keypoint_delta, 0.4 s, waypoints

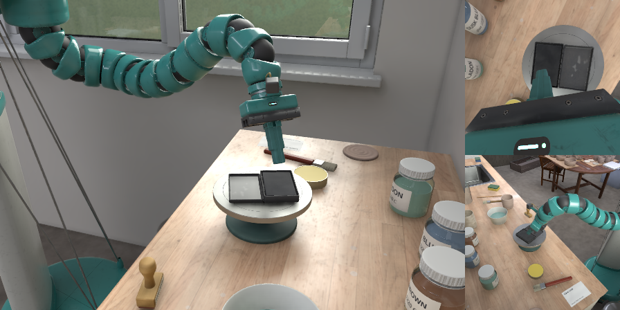R 91 364 723, 18 87 -46, -94 2 -33, 0. Camera 501, 0 44 90, 100 0 0

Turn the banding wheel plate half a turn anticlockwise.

R486506514530493508526493495
